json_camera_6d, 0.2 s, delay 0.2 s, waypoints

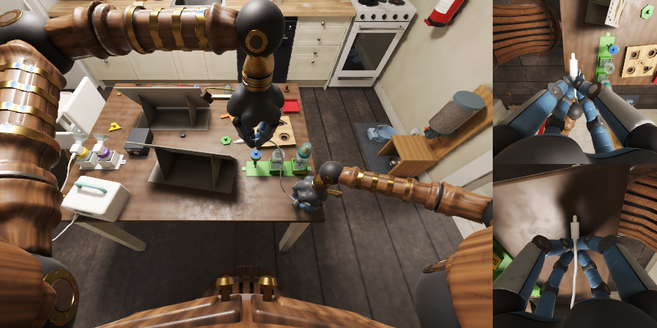R 243 173 971, -18 51 84, -79 43 -43, 13, tips 0 -15 179, 17 0 179, 0 17 179, -17 0 179. L 22 -68 587, 0 54 84, -70 -60 39, 0, tips 0 7 182, 10 -2 183, -1 -10 182, -11 -1 182. Base. Head 0 57. Camera 938, 0 -54 -84
{"right": {"position": [0.243, 0.173, 0.971], "rotation": [0.581, 0.746, -0.326, -0.794, 0.432, -0.427], "gripper": 0.013, "thumb": [0.000, -0.015, 0.179], "index": [0.017, 0.000, 0.179], "middle": [0.000, 0.017, 0.179], "ring": [-0.017, 0.000, 0.179]}, "left": {"position": [0.022, -0.068, 0.587], "rotation": [-0.716, 0.588, -0.377, -0.699, -0.602, 0.386], "gripper": 0.000, "thumb": [0.000, 0.007, 0.182], "index": [0.010, -0.002, 0.183], "middle": [-0.001, -0.010, 0.182], "ring": [-0.011, -0.001, 0.182]}, "base": [0.000, 0.000, 0.000], "head": [0.001, 0.999]}

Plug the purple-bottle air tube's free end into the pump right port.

{"right": {"position": [0.243, 0.174, 0.972], "rotation": [0.584, 0.744, -0.325, -0.792, 0.435, -0.428], "gripper": 0.000, "thumb": [0.000, -0.007, 0.178], "index": [0.009, 0.000, 0.179], "middle": [0.000, 0.008, 0.178], "ring": [-0.008, 0.000, 0.178]}, "left": {"position": [0.022, -0.068, 0.586], "rotation": [-0.716, 0.588, -0.377, -0.699, -0.602, 0.386], "gripper": 0.000, "thumb": [0.000, -0.024, 0.161], "index": [-0.035, 0.000, 0.150], "middle": [0.000, 0.033, 0.150], "ring": [0.031, 0.000, 0.150]}, "base": [0.000, -0.001, 0.000], "head": [-0.002, 0.999]}
